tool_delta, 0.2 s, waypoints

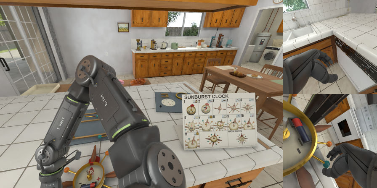R -301 541 177, -34 94 3, 41 18 -89, 32, tips 13 17 104, 20 62 105, 5 62 105, -9 34 53, -18 33 49. L -571 460 -171, 3 87 48, 99 -10 12, 32, tips 13 -17 105, 20 -61 105, 5 -62 105, -8 -34 55, -18 -33 50. Base. Head -80 29. Camera 575, 0 48 88, 100 0 0

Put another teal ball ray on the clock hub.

R500500488500500500501t500499500i500501500m500500500r500500501l500500500 L500500500500500500499t499501500i500500500m500500500r500500500l500500500 B500500500
